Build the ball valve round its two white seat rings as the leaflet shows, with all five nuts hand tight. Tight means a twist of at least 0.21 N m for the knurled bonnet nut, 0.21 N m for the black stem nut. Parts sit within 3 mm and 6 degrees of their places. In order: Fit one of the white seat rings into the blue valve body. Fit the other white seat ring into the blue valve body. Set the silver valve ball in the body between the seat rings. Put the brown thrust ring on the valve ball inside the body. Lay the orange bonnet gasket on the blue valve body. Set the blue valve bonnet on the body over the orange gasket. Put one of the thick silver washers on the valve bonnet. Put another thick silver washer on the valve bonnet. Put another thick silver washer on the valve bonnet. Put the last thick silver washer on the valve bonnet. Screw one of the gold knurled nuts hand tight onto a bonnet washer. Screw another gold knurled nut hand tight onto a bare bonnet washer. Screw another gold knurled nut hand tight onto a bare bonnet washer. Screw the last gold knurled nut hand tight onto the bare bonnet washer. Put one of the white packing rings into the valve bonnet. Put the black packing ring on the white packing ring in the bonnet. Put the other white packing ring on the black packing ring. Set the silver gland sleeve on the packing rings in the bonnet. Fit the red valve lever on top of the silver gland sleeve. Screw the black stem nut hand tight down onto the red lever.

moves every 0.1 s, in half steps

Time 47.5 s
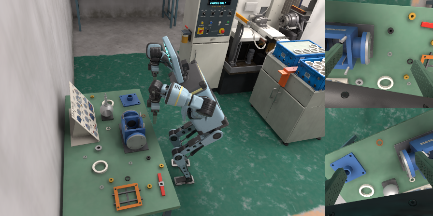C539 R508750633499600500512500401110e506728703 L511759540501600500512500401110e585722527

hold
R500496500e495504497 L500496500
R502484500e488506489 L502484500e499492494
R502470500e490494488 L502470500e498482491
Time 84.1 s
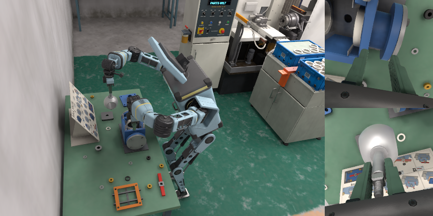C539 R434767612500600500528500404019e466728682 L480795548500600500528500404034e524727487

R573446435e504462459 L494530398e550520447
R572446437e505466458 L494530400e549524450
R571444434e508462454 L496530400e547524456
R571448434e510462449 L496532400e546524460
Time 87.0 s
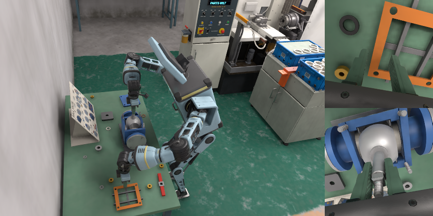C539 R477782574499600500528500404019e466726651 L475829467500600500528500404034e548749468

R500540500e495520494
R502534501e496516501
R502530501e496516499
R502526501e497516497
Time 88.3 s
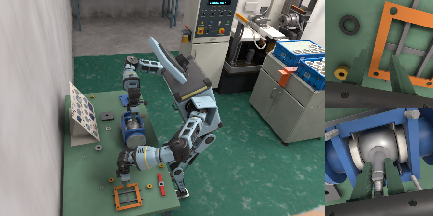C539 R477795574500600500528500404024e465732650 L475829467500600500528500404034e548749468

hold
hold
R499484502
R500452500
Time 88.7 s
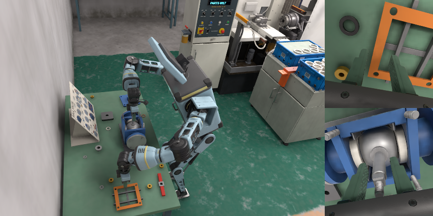C539 R477793574500600500528500404035e465731650 L475829467500600500528500404034e548749468

R500420500
R502400501499502497500
R507412519498508493500e509458524
R513448552499514489500e502472555
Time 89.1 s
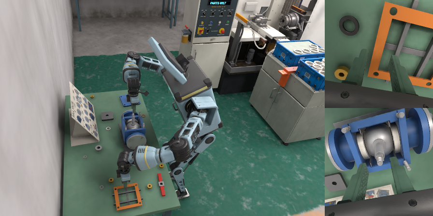C539 R478774576502600499525499403035e467723653 L475829467500600500528500404034e548749468

R518492577498516487517
R519534586498516487500
R521560586498518485500
R523564587499518483500 L500500500
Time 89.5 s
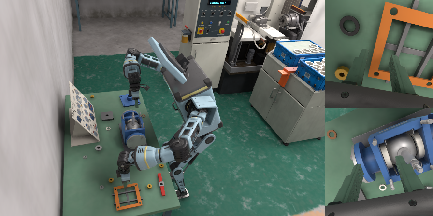C539 R482779594512599496512495401052e465727672 L475829467500600500528500404034e548749468

R523564587501516484500
R523566587500516485500e512538594
R521564586500518485500
R521564586501518484500
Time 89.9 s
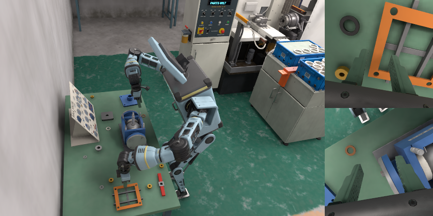C539 R487794613523597494498494400052e467737693 L475829467500600500528500404034e548749468

R521570580503516484500
R519578573503516484500
R517588560503516484500
R513596546503516484500e523548539
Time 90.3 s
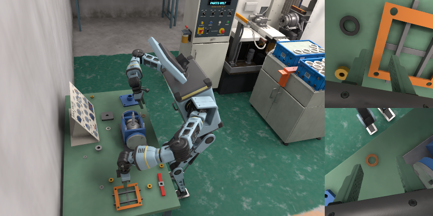C539 R491811629534594492485497401052e474749710 L475829467500600500528500404034e548749468

R507592530502514486500e514540521
R506576514503510490500
R505550506502508494500
R502522501
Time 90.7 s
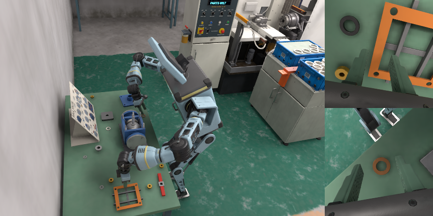C539 R492828633541591490476500403052e476756713 L475829467500600500528500404034e548749468

hold
hold
hold
hold
R498520499 L475516492
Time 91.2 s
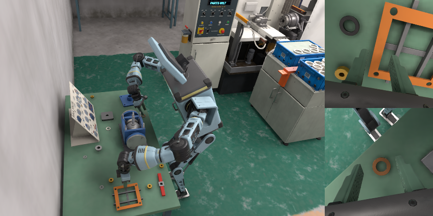C539 R492829633541591489476499403052e476757713 L474830467500600500528500404034e548749468

R497538501 L454532488
R497542501 L463542492500502500500
R499534502 L481538494
R502518501 L495524496
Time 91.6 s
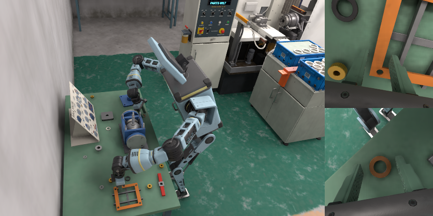C539 R492837633541591489476500403052e476761711 L467838465500600501527500404034e539754472

hold
hold
L500500500500500500466
hold
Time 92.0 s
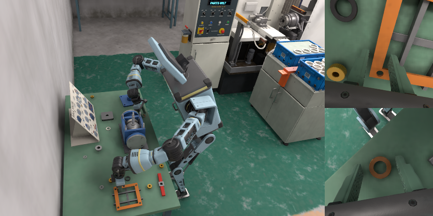C539 R492837633541591489476500403052e476761711 L467838465500600500527500404024e539755472

R500500500
hold
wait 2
R500504500
R500508500
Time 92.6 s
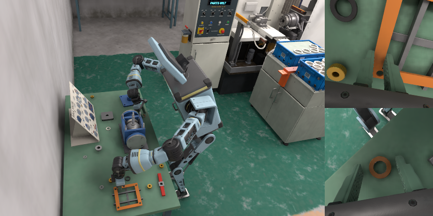C539 R492838633541591489476500403052e476761711 L467838465500600501527501404016e539755472

R502510501
R500500500
hold
hold
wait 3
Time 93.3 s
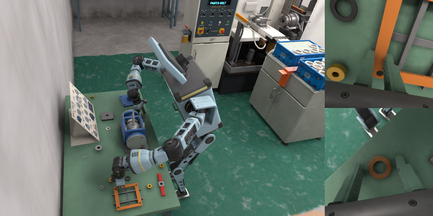C539 R492838633541591489476500403052e476761711 L467838465500600501527501404016e539755472

R500500500500500500460
R502500501501500498460
R503500499503498499460
R503500499502498501490
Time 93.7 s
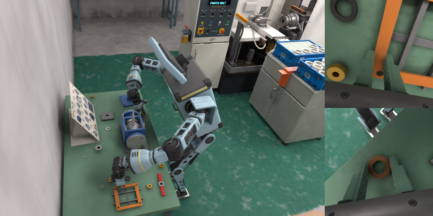C539 R492838633541591491477501403034e476762711 L467838465500600501527501404016e539755472

R500500500500500500490
R499500502500500500490
R500500500
hold
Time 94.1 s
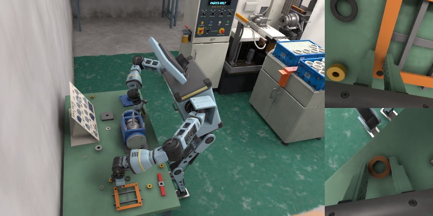C539 R492838633541591491477501403034e476762710 L467838465500600501527501404016e539755472

hold
hold
R500468500
R500432500
R499410497
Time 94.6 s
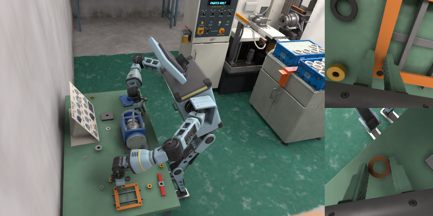C539 R492831633541591491476501403034e476758712 L467838465500600501527501404016e539755472

R498400493e501456509
R495396484e494448498
R493400470
R488408452501500498500
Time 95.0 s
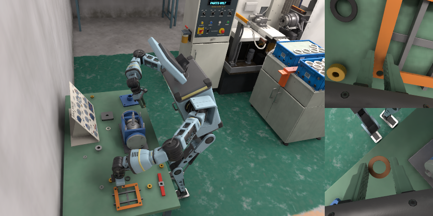C539 R491808630541591491477501403034e475748711 L467838465500600500527500404016e539755472

R484416438
R481428427
R478438416e466466420
R476446409e470464415
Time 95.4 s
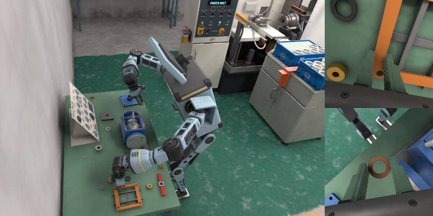C539 R487792614541591491477501403034e468741696 L467838465500600500527500404016e539755472

R477450407497502501500e477468413
R477452407e482476411
R476452409e488472410
R476452409
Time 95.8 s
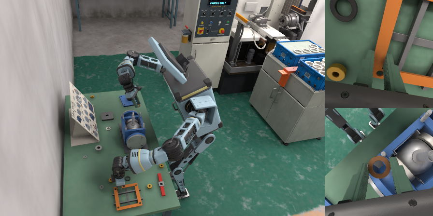C539 R482780594541590490476500403034e464734676 L467838465500600500527500404016e539755472

R476452409
R480458418
R484464432
R489480461
